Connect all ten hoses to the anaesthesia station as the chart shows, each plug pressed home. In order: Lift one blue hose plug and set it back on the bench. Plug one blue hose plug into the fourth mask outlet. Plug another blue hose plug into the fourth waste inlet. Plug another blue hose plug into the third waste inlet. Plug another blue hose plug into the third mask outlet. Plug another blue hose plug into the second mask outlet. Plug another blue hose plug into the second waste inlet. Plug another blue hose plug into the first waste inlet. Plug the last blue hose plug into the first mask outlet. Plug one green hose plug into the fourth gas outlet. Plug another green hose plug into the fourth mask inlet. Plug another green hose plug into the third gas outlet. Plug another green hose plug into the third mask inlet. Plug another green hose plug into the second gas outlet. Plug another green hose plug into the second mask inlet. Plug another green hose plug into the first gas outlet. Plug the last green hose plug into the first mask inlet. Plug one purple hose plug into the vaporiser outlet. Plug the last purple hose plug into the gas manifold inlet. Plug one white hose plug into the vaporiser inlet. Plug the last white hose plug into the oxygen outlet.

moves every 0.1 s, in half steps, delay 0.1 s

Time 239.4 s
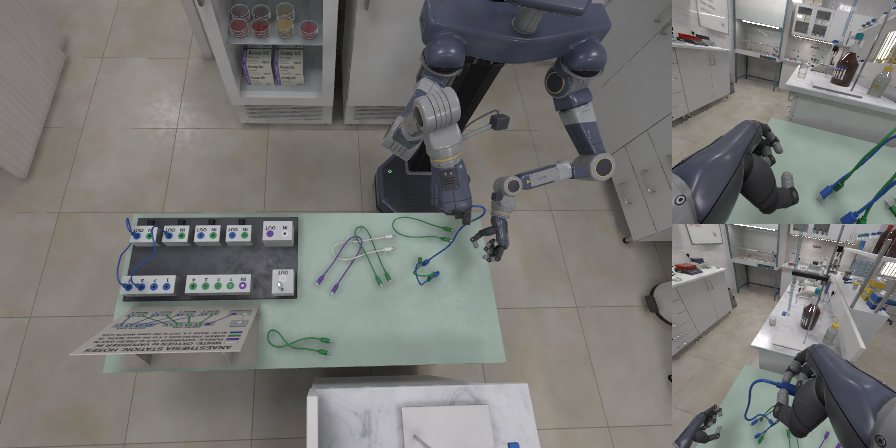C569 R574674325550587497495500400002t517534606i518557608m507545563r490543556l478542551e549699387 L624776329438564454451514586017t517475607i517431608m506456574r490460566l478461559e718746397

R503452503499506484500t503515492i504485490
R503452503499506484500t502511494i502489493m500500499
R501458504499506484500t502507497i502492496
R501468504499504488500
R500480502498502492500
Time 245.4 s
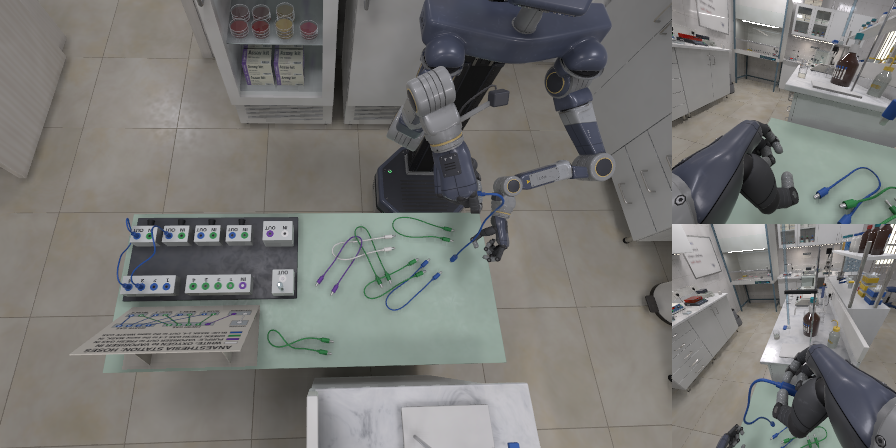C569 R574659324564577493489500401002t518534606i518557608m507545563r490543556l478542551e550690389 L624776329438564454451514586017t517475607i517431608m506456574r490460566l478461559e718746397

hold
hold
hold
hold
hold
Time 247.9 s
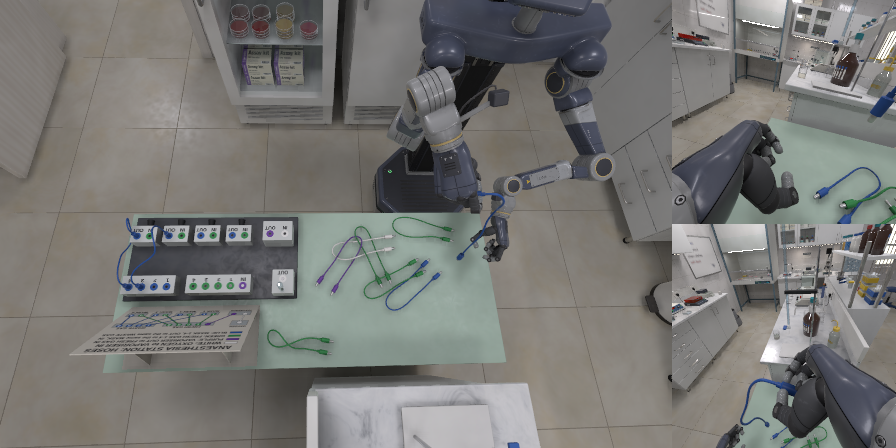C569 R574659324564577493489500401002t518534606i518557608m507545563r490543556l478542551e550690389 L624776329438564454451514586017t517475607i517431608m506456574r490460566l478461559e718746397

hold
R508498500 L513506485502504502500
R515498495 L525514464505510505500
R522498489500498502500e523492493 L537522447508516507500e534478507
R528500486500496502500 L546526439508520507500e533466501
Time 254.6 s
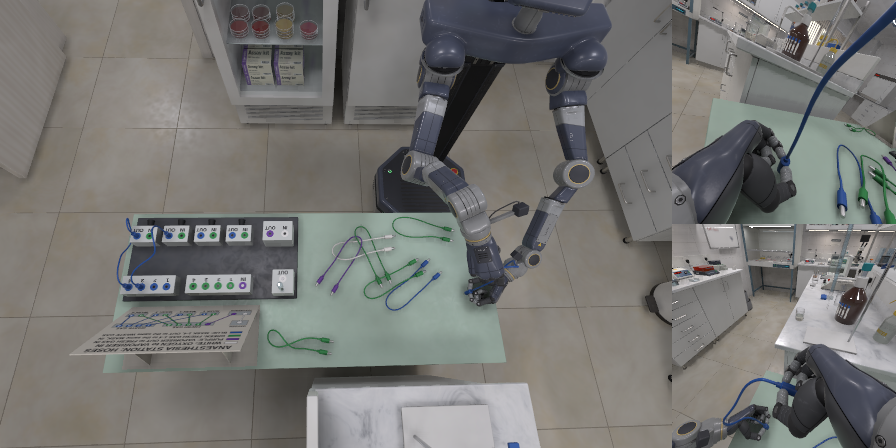C569 R608718302556583502503500400002t518534606i518557608m507545563r490543556l478542551e568730383 L621801302411545500504509600004t517468607i519442609m506456574r490460566l479461560e697744388

Lt501493496i501507495m500500497r500500497
Lt501492496i501508495m500500497l501500497
L499498504t500492497i501510495m500500497r500500497
Li502510495m500500497r500500497l501499498
Lm500500497l500500498
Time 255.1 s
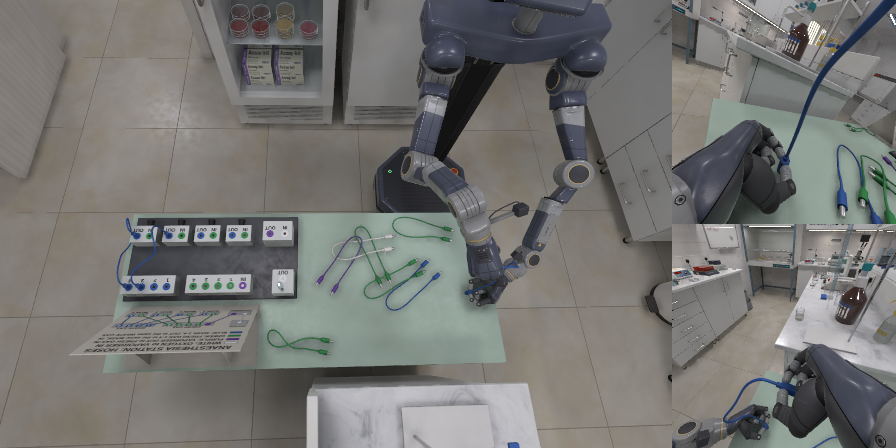C569 R608718302556583502503500400002t518534606i518557608m507545563r490543556l478542551e568730383 L621801301411545500504509600003t518467606i518442608m507456571r490460563l479461557e697744388

Lt501492496m500500497r500500497l500500498
hold
Lm500500497r500500497l500499498
hold
Lm500500497r500499497l500499498
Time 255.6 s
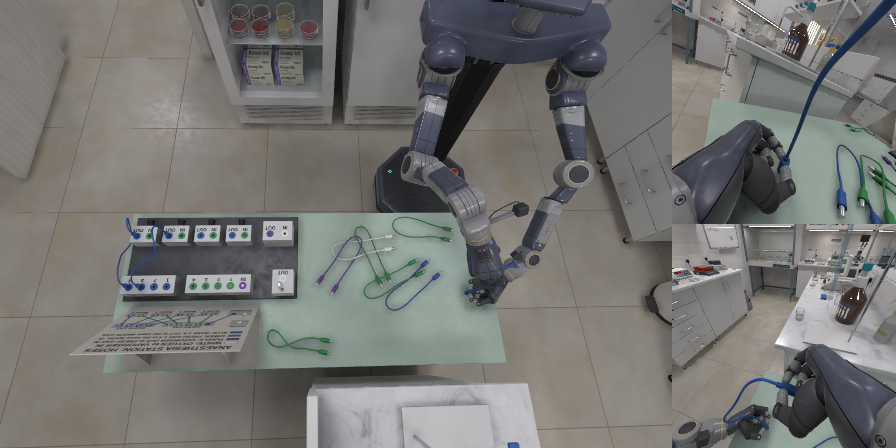C569 R608718302556583502503500400002t518534606i518557608m507545563r490543556l478542551e568730383 L621801302411545500504509600003t518467606i518442609m507456566r490460559l479460553e697744388

hold
hold
R500488502500500502500t500506497i502491495 L501486504t501490495i503512493m500499499r499499499l500499499
R500486502501498504500 L503472505t501489495i503513492
R501526504500494508500 L514464507501496496500t500491496i500511493m500499499r499499499
R501572504499492513500 L525466513502494491500t501493497i497508494r500498499l500500499
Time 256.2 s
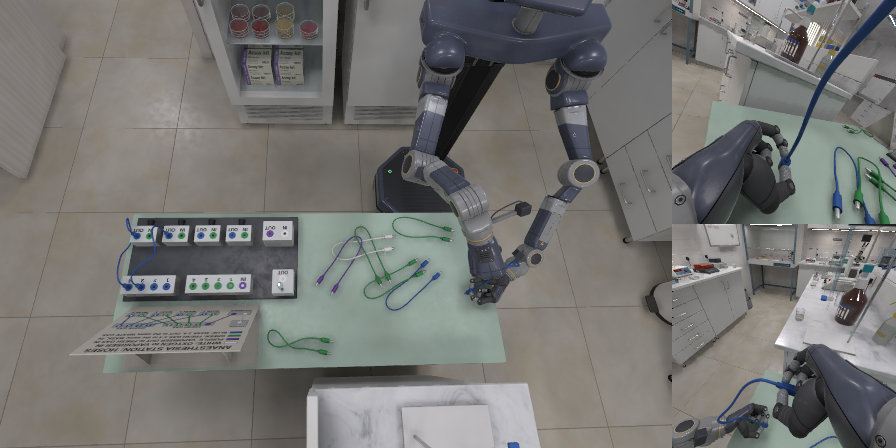C569 R608717302554584503504500400002t517534606i519557608m507545563r490543556l478542551e568728382 L621798302411545500504508600002t517466606i521443609m507455563r490458556l478458551e700742388

R500594502499492513500 L536472517502492489500t502492496i502510494
R500596502498492511500 L543480517502490489500t502490495i503511493
R500594502498492511500 L543486519503490487500t502489494i503513491
R500594502499492513500 L544488521503490487500t502487493i503514490
R500594502497492513500 L544488521503490487500t501489495i500513492
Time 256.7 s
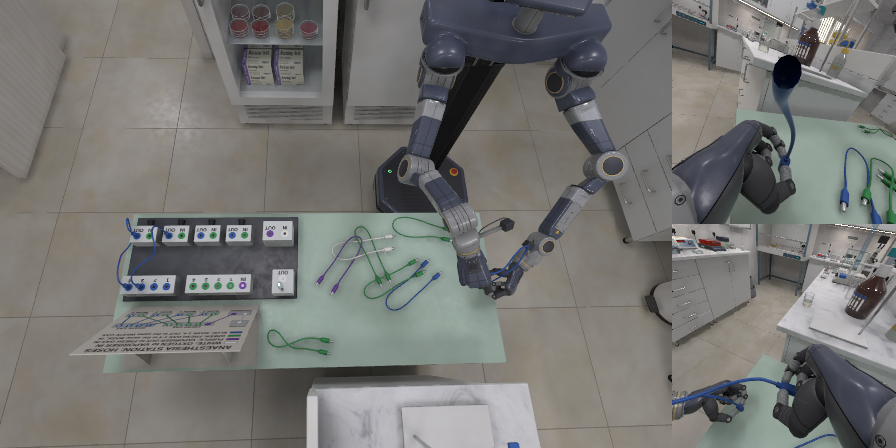C569 R608743302544590506512500401002t517534606i519557608m507545563r490543556l478542551e568741387 L632792306417555493495506600003t518467606i520443609m507455563r490457556l478458550e716734390

R500594502496492511500e496540521 L544490521503490487500t501487493i503514490
R500594502498494511500i501492495e496534521 L544492521504490489500t501485492i503516489
R498594502498494511500 L543492519506490489500t501487493i501514490
R499594504497492513500 L543490519505490487500t502492496i501511493
R501594504497492513500t501507497i502491495 L543490519505492487500i501510494
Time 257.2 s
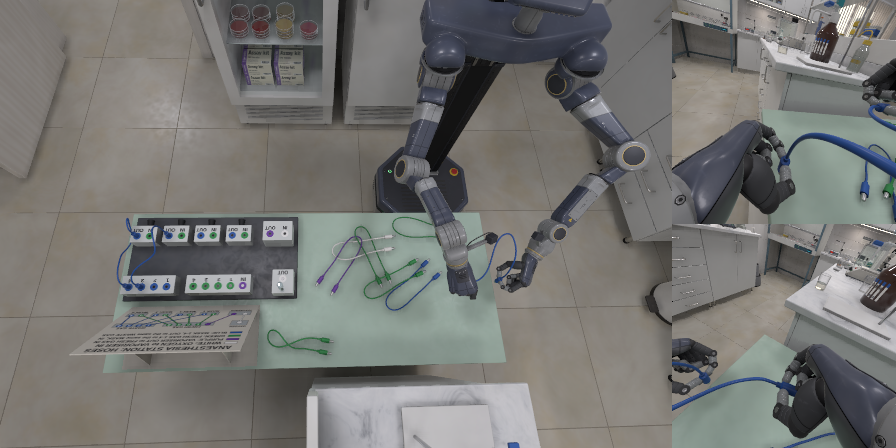C569 R608770302533594507519500402002t517534606i518557608m507545563r490543556l478542551e568752393 L645790310425565487485503599003t517467606i520443609m507455563r490457556l478458550e728726394

R500594502496492511500t501509496i502489494 L544492521506492489500t501493497i500509494
R500594502496494509500t501511495i502488493 L544492521506490489500i501510494
R500594502498494509500t501512494i502487492 L543492519506490489500i501509494
R500590502498496509500t502514493i503485491 L541492518506490489500t501492496i502510494e507452503
R498572502497498505500t503516491i500485489 L532492515504492491500t501493496i502509494e502460500
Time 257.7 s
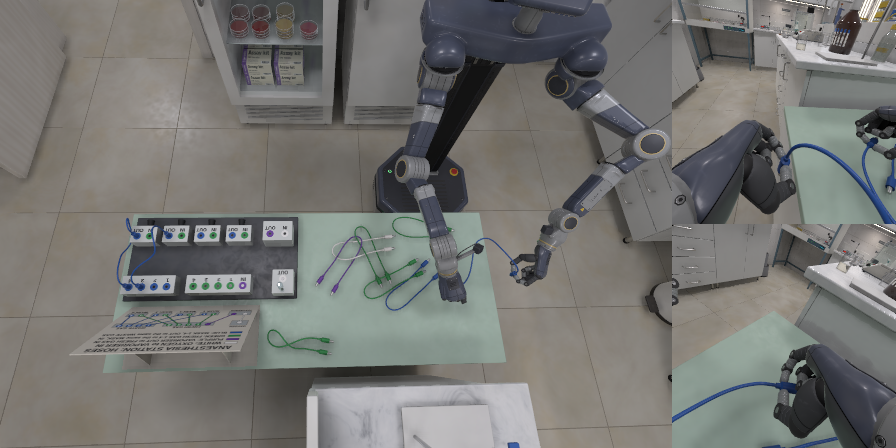C569 R607797302523597507526501404002t516534606i522556608m507545563r490543556l478542551e570759398 L658788315434574483476501597003t518467607i519442609m507455563r490457556l478458550e734715397

R498548502 L521494512503496493500t501493497
R500522502t503514493i502486491 L510496508
Rt502509496i502490494m500500499
R498498502t502506498i501493496
Rt502506497
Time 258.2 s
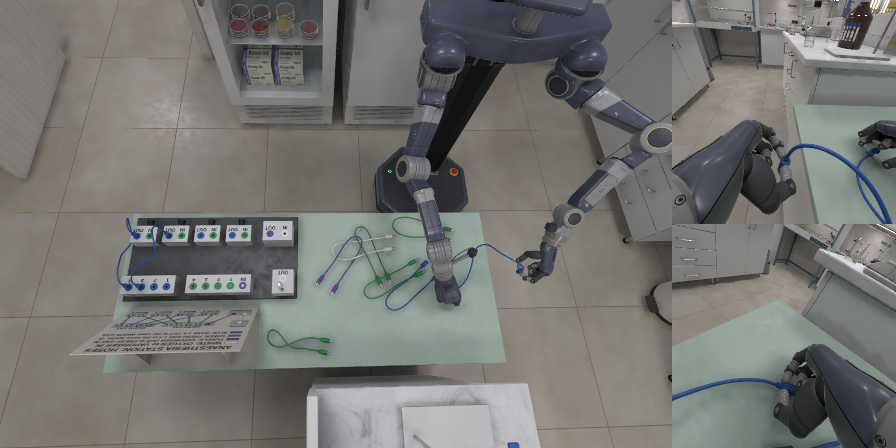C569 R608806302522597506527500404002t517534606i519557608m507545562r490543556l478542551e572762400 L662788317438576483473500596003t518467607i520443608m507455563r490457556l478458550e735709398

R498498502
hold
R498498502 L498498500
hold
hold
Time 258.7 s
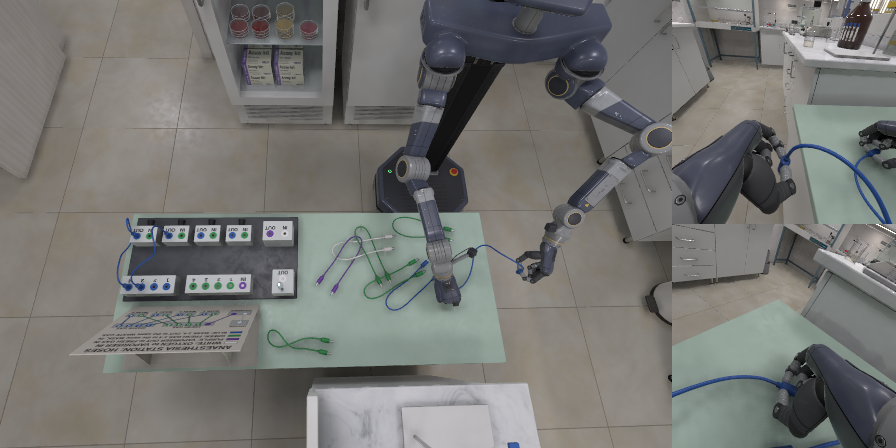C569 R607806302522597506527500404002t517534606i518557608m507545562r490543556l478542551e572762400 L662788317438576483474500596003t518467607i520443608m507455563r490457556l478458550e735709398

hold
R498504502t501504498i501494496m500500501
R498512502t501503498i501495497
R500514502t501502499
R500510502t500502499i501496498m500500501r500500501l501499501
R500502502498500509500t500501499m500499502r500499502l501499502
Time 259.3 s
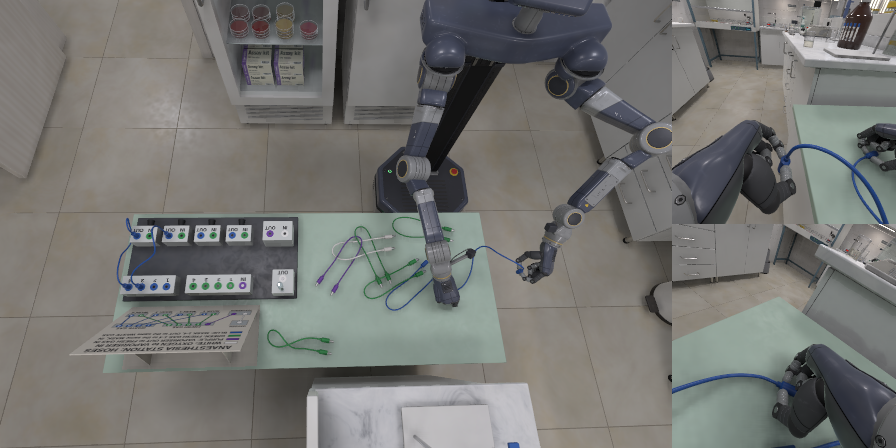C569 R607809302522597506527500404003t518533606i518557607m507545563r490543556l478542551e572762400 L662788317438576483474500596003t518467607i520443608m507455563r490457556l478458550e735709397

R501502504496500517500m500499503r500499503
R501502504493500524500t500502499l501499502
R501502504492500530500
R501500504491500533500
R501500504491500533500t500503499m500500499r500500499
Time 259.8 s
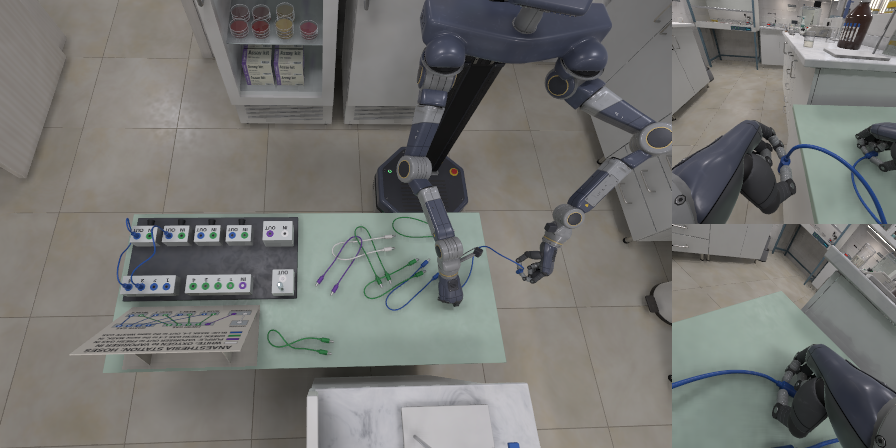C569 R607809302501600501527500404002t518533606i519557607m507544566r490542559l479541553e573762400 L662788317438576483474500596003t518467607i520443608m507455563r490457556l478458550e735709397

R500500502491500533500i500495498l500501499
R500500502491500533500
R500500502491500535500m500501499r500501499
R498500502491500535500e510492492
R498502502489500533500
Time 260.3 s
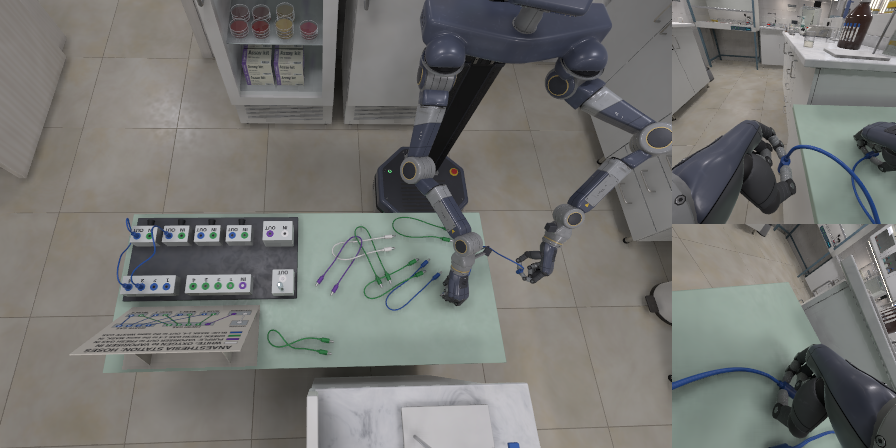C569 R606808301470595492527501404003t517533606i519557607m507545564r490543558l478541552e576762400 L662788317438576483474500596003t518467607i520443608m507455563r490457556l478458550e735709397

R498502502491500533500
R499502504491500533500
R498502502491500533500
R498504502491502533500
R498502502491502533500
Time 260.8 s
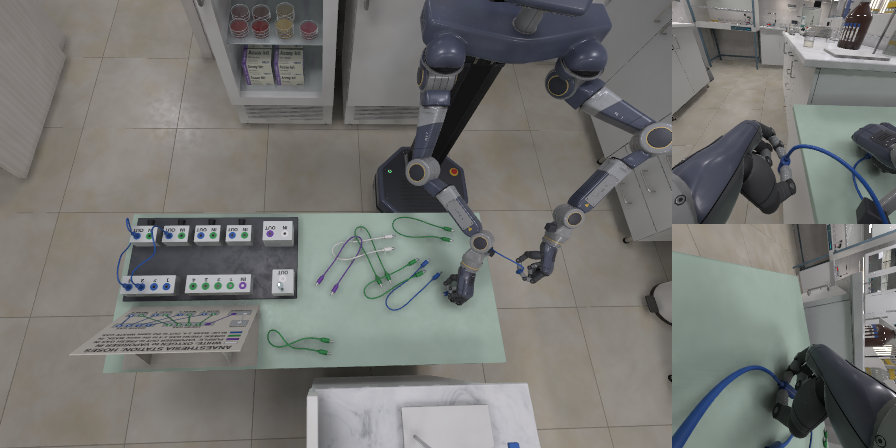C569 R605808301443580484527500404003t517533606i518557607m507545564r490543557l478541552e580761398 L662788317438576483474500596003t518467607i520443608m507455563r490457556l478458550e735709397

R498502502493500526500
R498502502496500517500
R497502503498500509500
hold
hold
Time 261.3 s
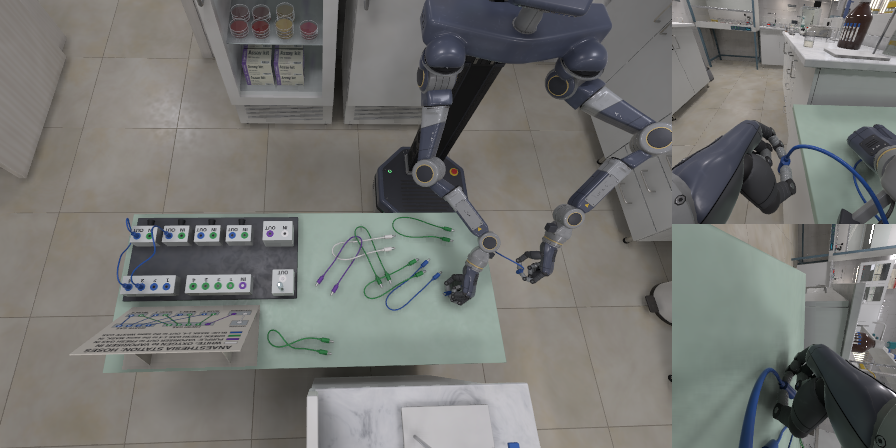C569 R605807301430568481527500404003t517533607i518557608m507545564r490543557l478541552e585759397 L662788317438576483474500596003t518467607i520443608m507455563r490457556l478458550e735709397

hold
Rt501505497i501494497m500499501r500499500
Rt502510495i502490495r500499501l500499501
Rt502516491i503485491r500499500
R497500503i503484490m500501499r500500499l500500499
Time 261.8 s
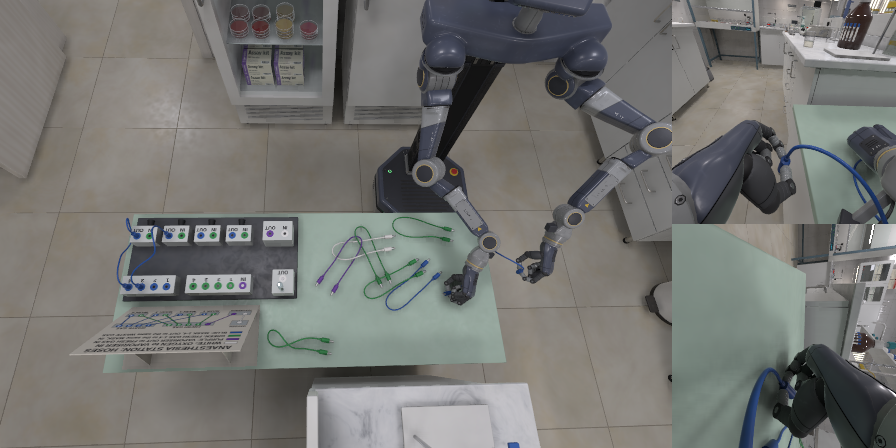C569 R605807301430568480527500404002t517534606i518557608m507544565r490542558l478541553e585759397 L662788317438576483474500596003t518467607i520443608m507455563r490457556l478458550e735709397

R497494503t502516491i503484490r500501498
R498488502t503516492m500501498
R498476502t502512495i501487493l500501499
R498468502t502507498i501491496m500500498r500501499
R498478500t502506498i500492496m500500499
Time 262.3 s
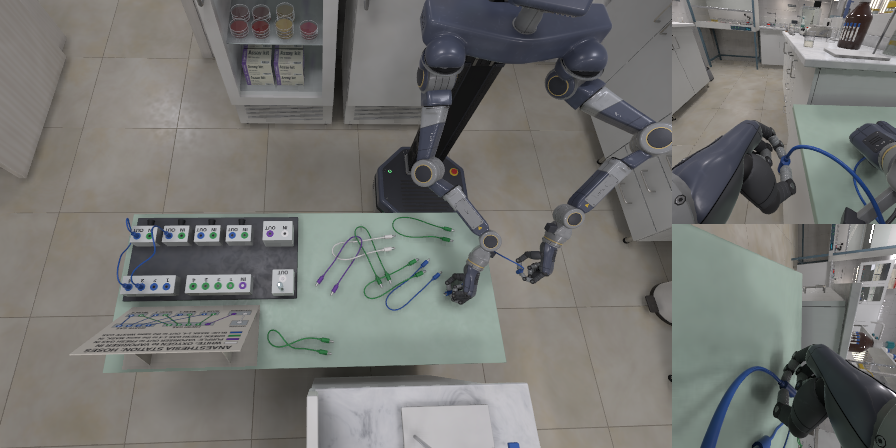C569 R605804301430568481527500404001t517535606i522557608m507545563r490543556l478542551e584759397 L662788317438576483474500596003t518467607i520443608m507455563r490457556l478458550e735709397

hold
Rt502507496
hold
hold
hold
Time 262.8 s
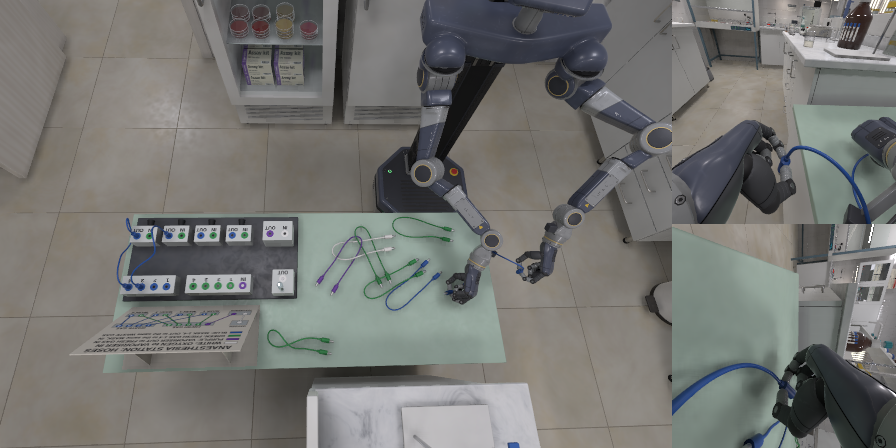C569 R605802301430568481527501404002t518534606i519557608m507545562r490544556l478542551e583759396 L662788317438576483474500596003t518467607i520443608m507455563r490457556l478458550e735709397

hold
hold
Le500510500
Lt502494498e510526508
Le510538510
L498500502e511538512
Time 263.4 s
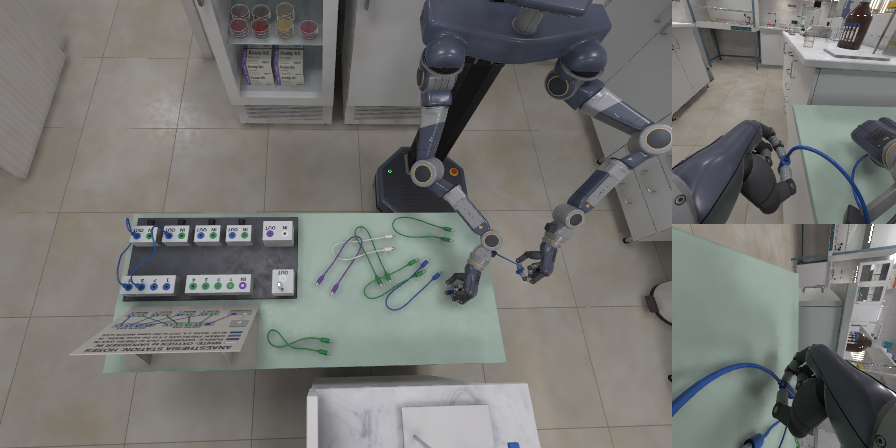C569 R605802301430568481527501404002t518534606i519557608m507545562r490544556l478542551e583759396 L662788317438576483474500596003t519467607i520443608m507455563r490457556l478458550e736711399

Le512542516
Le510548516
L498498502e506554517
Le504556520
Le500558520
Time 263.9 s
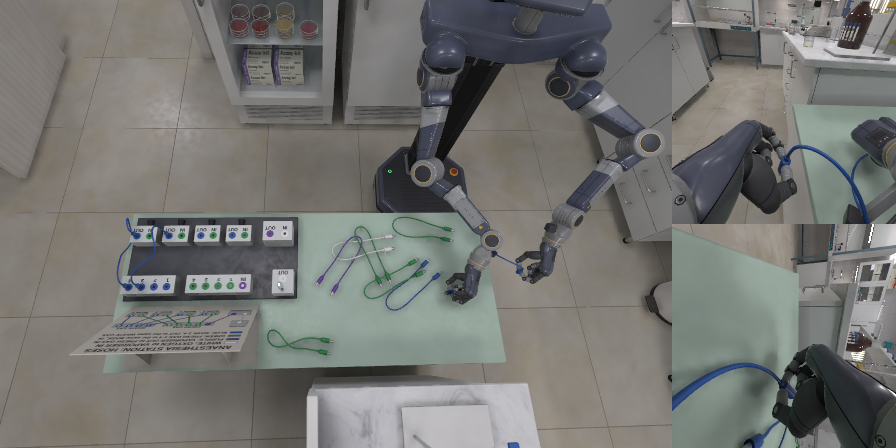C569 R605802301430568481527501404002t518534606i519557608m507545562r490544556l478542551e583759396 L662788317438576483474500596003t519467607i520443608m507455563r490457556l478458550e740724403

Le495564522
Le491568524
Le485568524
Le478568523
Le472566523
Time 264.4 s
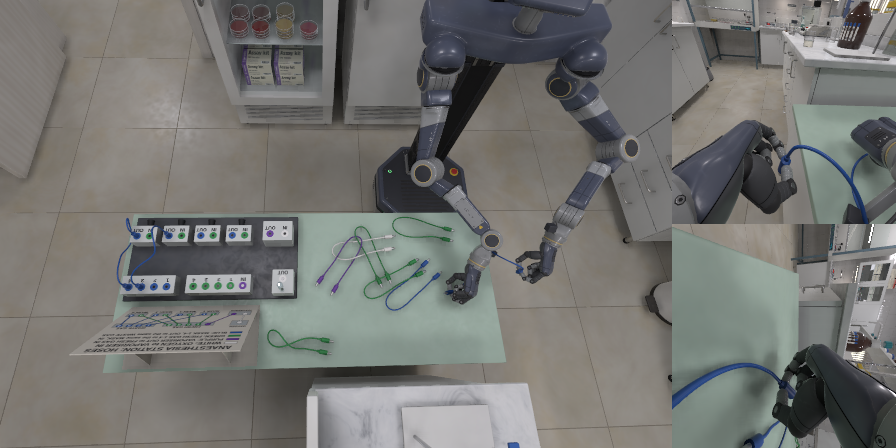C569 R605802301430568481527501404002t518534606i519557608m507545562r490544556l478542551e583759396 L662788317438576483474500596003t519467607i520443608m507455563r490457556l478458550e739742410

Le468564521
Le461562519
L497498503e457558518
Le452554517
Le450548515
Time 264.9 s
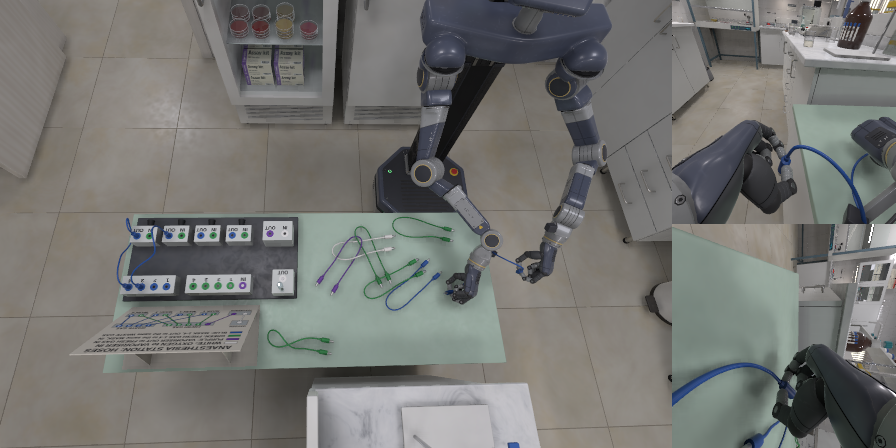C569 R605802301430568481527501404002t518534606i519557608m507545562r490544556l478542551e583759396 L662788317438576483474500596003t519467607i520443608m507455563r490457556l478458550e730759417

Le450544513
Le449538509
R500478502 L503492497500498500500e466522503
R500452502500500498500 L511480494
R508436498503504487500 L518468490498496502500
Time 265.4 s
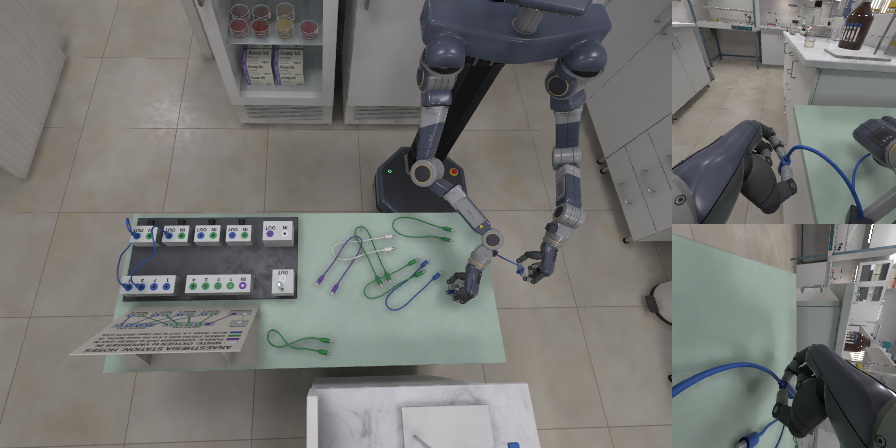C569 R605799301430568481527500404002t518534606i519557608m507545562r490544556l478542551e583759396 L663787316438576483473500596003t519467607i520443608m507455563r490457556l478458550e717770421

R515430495507508474500 L525460484
R523432491507510468500 L527458482498496502500
R523440491509510467500 L527458482498494502500
R523446491507510466500e509464476 L527456482499494504500
R521450491507510466500 L527456482499496504500
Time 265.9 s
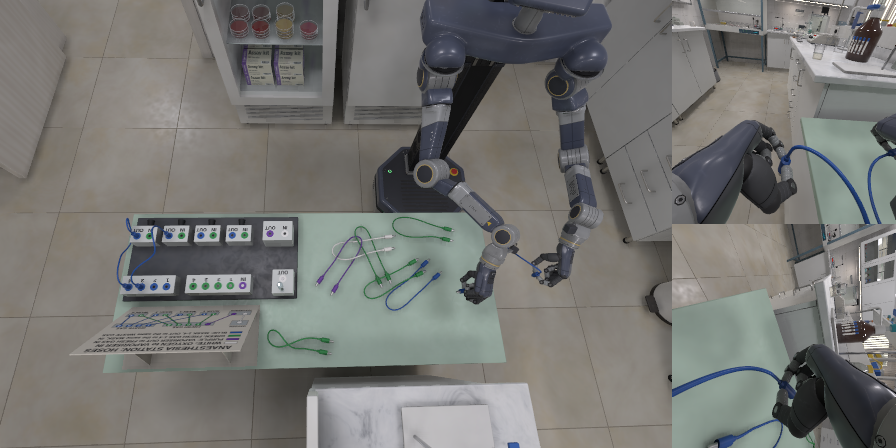C569 R611782299449585490519500402002t518534606i519557608m507545562r490544556l478542551e584753392 L670776311437575479469500595003t519467607i520443608m507455563r490457556l478458550e720766417

R521452491507510466500 L527456484497496503500
R523452493505510466500 L527456484497494503500
R523452493503510467500 L527458484498494502500
R523452493502510465500 L525458482498496502500
R521452491502510465500 L525456482498496502500
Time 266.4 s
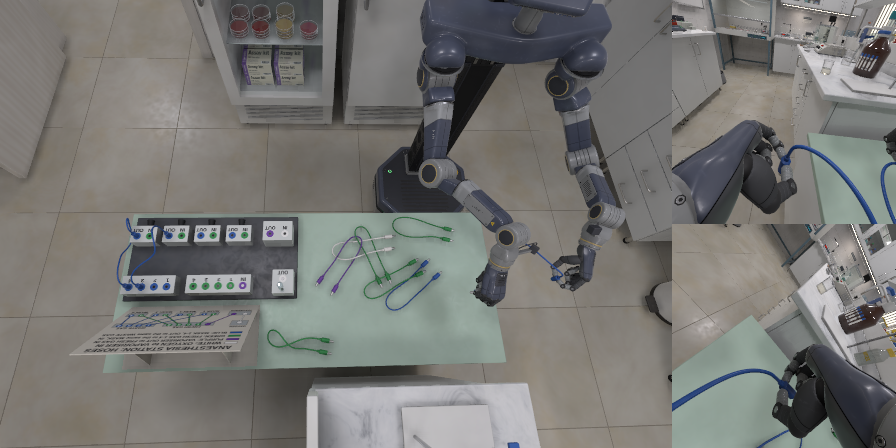C569 R619770296479598498510500400002t518534606i519557608m507545562r490544556l478542551e586745387 L678764305436572475464501593003t519467607i520443608m507455563r490457556l478458550e723761413

R521454491502510465500 L527456484498494502500e514470481
R521454493502510465500 L527458484498494502500
R521452493500510465500 L527458484499496504500
R521452491501510467500 L525456482497496505500
R521454491500510465500 L527456482497494503500
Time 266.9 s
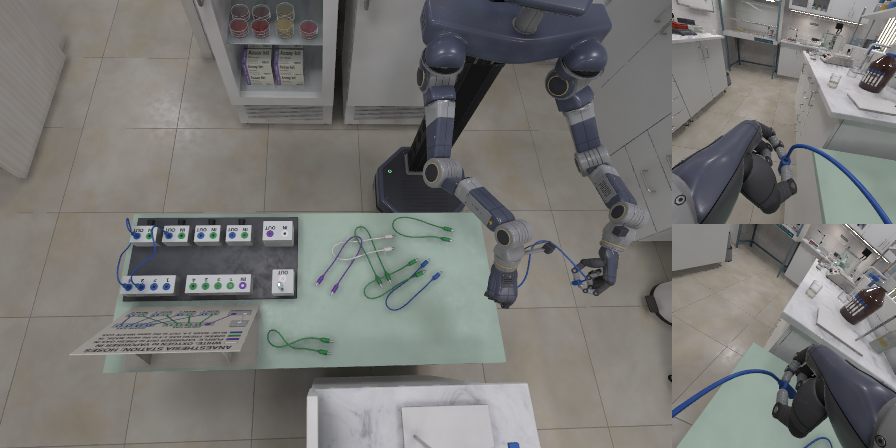C569 R626757294512599500500500400002t518534606i519557608m507545562r490544556l478542551e588739385 L685753300434570471460500592003t519467607i520443608m507455563r490457556l478458550e726754408

R521454493499510466500 L527458484498494502500
R521454493499510466500 L525458484498496502500
R523452493497510466500 L525456482498496502500
R523454493497510466500 L527456482498494502500
R523454493496510464500 L525456484497494503500
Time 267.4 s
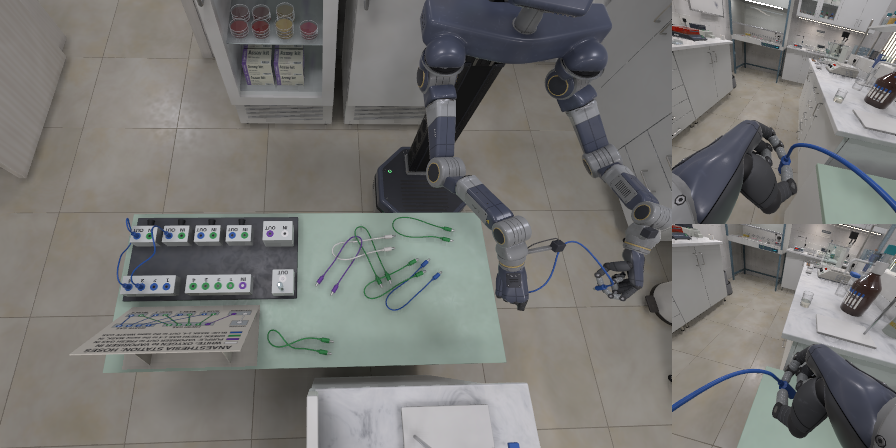C569 R634744290544590496490500400002t518534606i519557608m507545562r490544556l478542551e590737384 L693741294434568467456501590003t519467607i520443608m507455563r490457556l478458550e727747403

R523454493494510464500 L525456484497494503500e507466484
R521454493495510466500 L525458484498496502500
R521454493495510466500 L527458484498496502500
R523454493494510464500 L527456482497494503500
R523454493492510465500 L525456484497494503500
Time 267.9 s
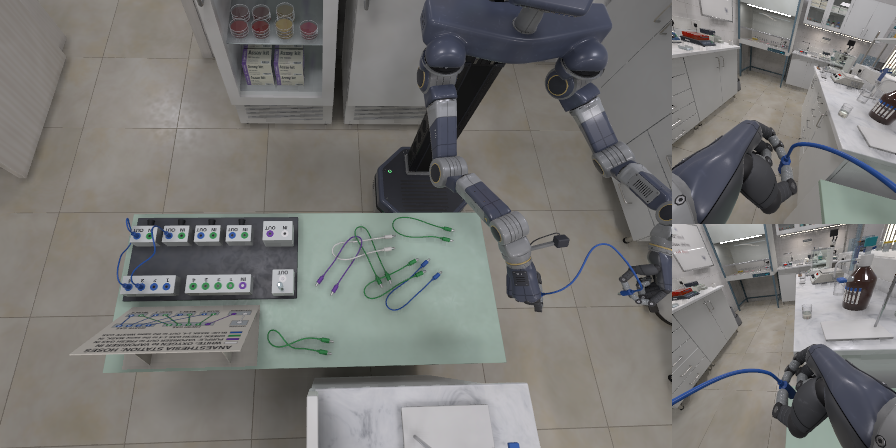C569 R642731287570570486481500402002t518534606i519557608m507545562r490544556l478542551e592737385 L701730288434565463452501588003t519467607i520443608m507455563r490457556l478458550e729738399

R520462496494508473500 L520464487498496502500
R512474497496506480500 L514474491
R504484499497504488500t502507497i501491495 L507484496498498500500
R500492502 Lt500493497
hold
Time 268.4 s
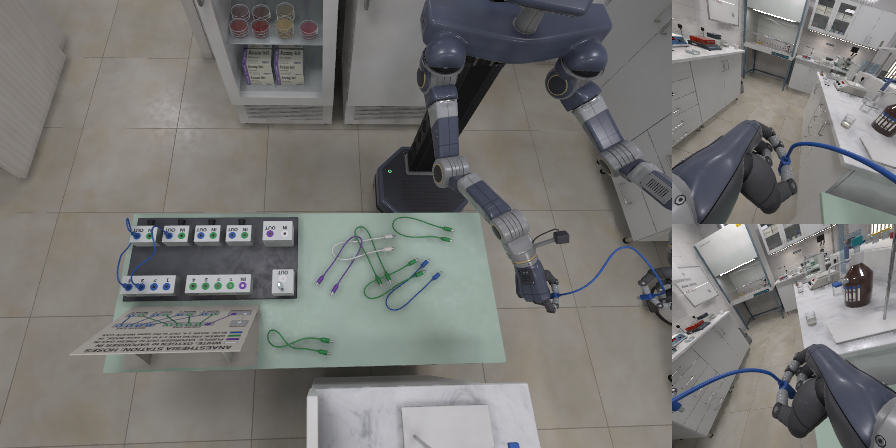C569 R646723285581555479475500403002t518534606i519557608m507545562r490544556l478542551e595739386 L705723285434563460449501586003t519467607i520443608m507455563r490457556l478458550e729732396

hold
hold
hold
B501496497
B504488488
R492500502500500498500 B507477478
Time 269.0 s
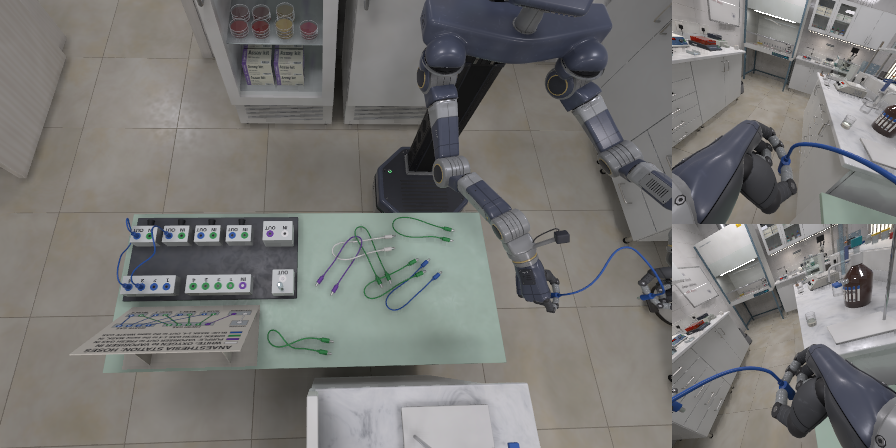C569 R646723285581555479475500403003t519534606i518557608m507545562r490544556l478542551e594739386 L705723285433563460450501586003t519467607i520443608m507455563r490457556l478458550e728732396

B510466468
B513457459
B515450451
B516444446
B517440443
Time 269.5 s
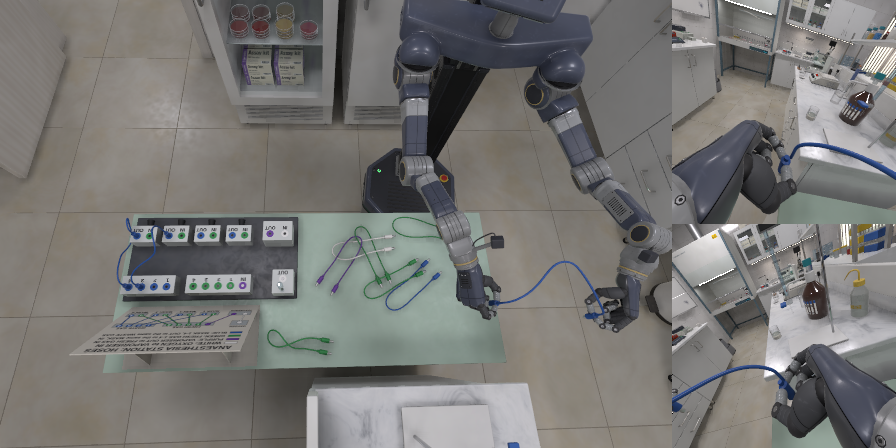C569 R599723279578554468462500408003t519534606i518557608m507545562r490544556l478542551e562739386 L658723271429563469462501592003t519467607i520443608m507455563r490457556l478458550e696732378

B517438441
B517438440
B517441442
Rt500507497 B516445447
B514451453
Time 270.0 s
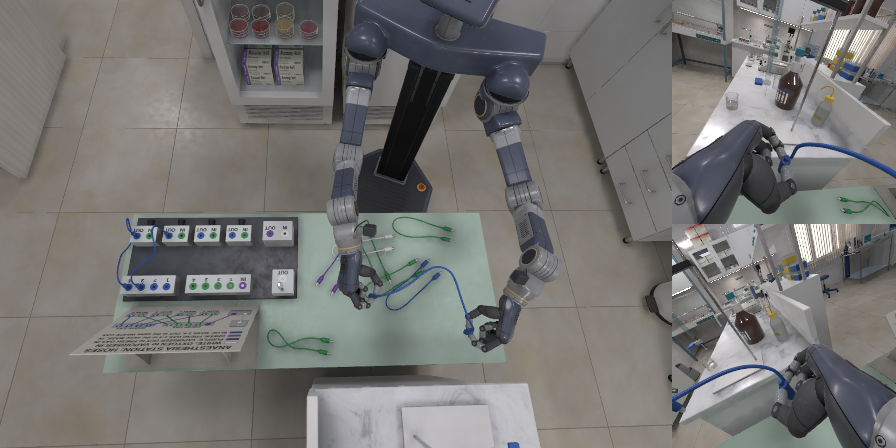C569 R522723284569554451442500418003t519534606i518557608m507545562r490544556l478542551e510739397 L577723263424563486483502599003t519467607i520443608m507455563r490457556l478458550e639732359

B512459460
L505496504500500500500 B509468469
B507478479
B504489489
B503496494
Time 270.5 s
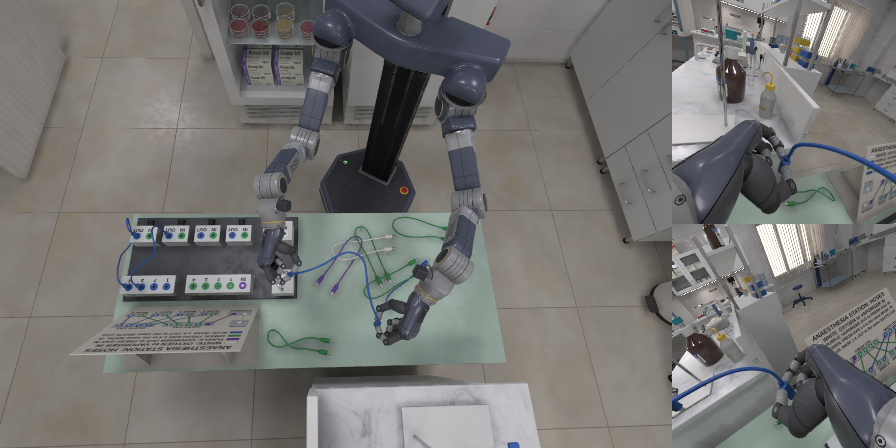C569 R475723297561554442431500427003t518534606i518557608m507545562r490544556l478542551e480740409 L527722268423564497497502600003t519467607i520443608m507455563r490457556l478458550e602732354

B508493489
B517485478
B525477467
Rt500508496i502491494 B532469458
Rt500510495i502489493 B537463450
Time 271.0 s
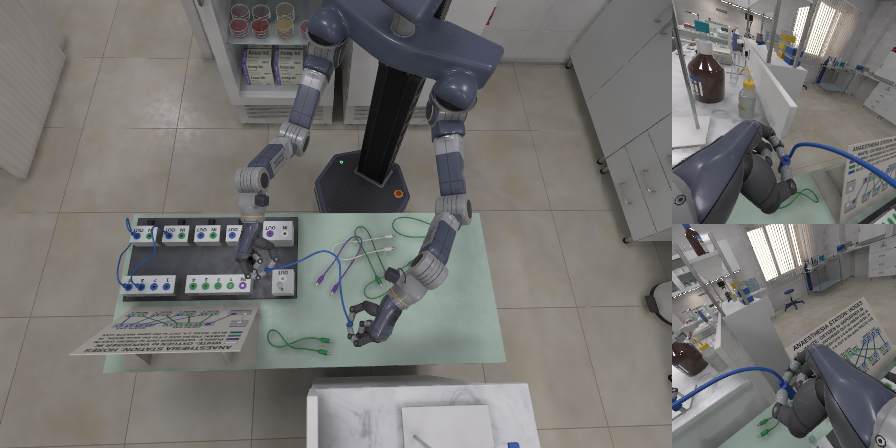C569 R457722299557555438426500432003t518533606i518557608m507545562r490544556l478542551e466739412 L506722267422563502504501600003t519467607i520443608m507455563r490457556l478458550e584731348

Rt500507497i502491495 B541459444
B544456440
B545455438
L499498504 B544455438
B542457440
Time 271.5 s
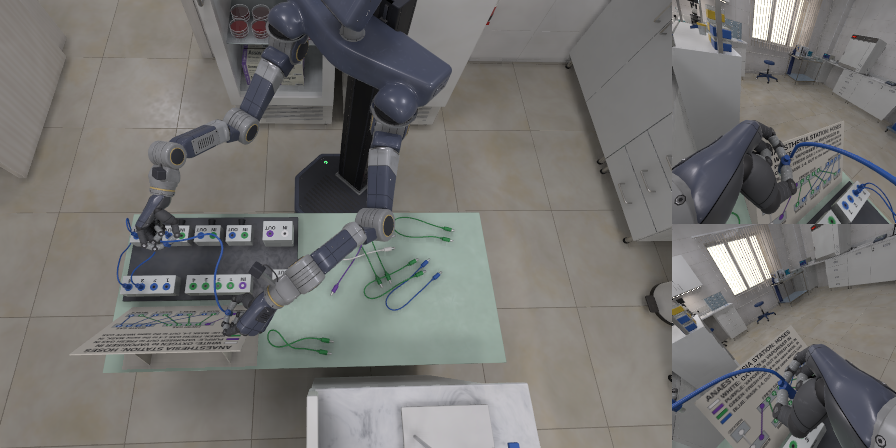C569 R389723318542554427413500450002t517534606i519557608m507545562r490544556l478542551e425739425 L431723275425563519526501597003t519467607i520443608m507455563r490457556l478458550e526732337

B540461444
B535465451
B530471460
Li501510494 B523478469
Rt501508496i501491494 B515486479
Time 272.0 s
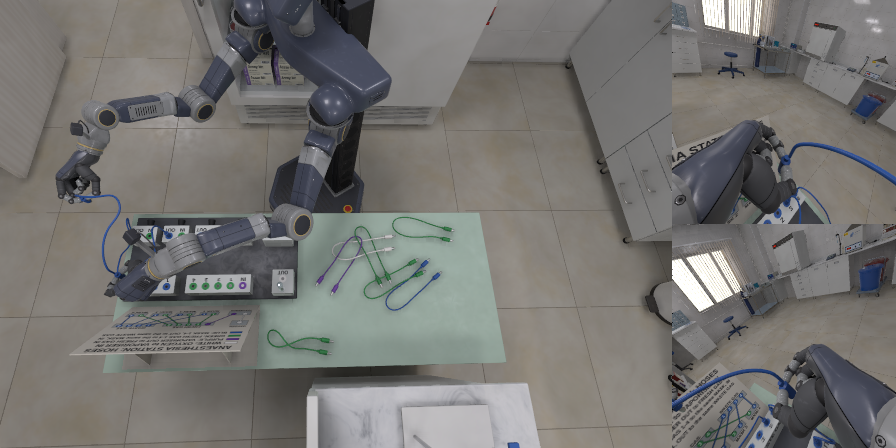C569 R333723348527554420405500468002t517534606i519557608m507545562r490544556l478542551e390740445 L365723298431564534545501589003t519467607i520443608m507455563r490457556l478458550e472732339

Rt501507497i501491495 B506494491
Rt502509496i502490494
hold
R503498499t501507497i501492495
hold
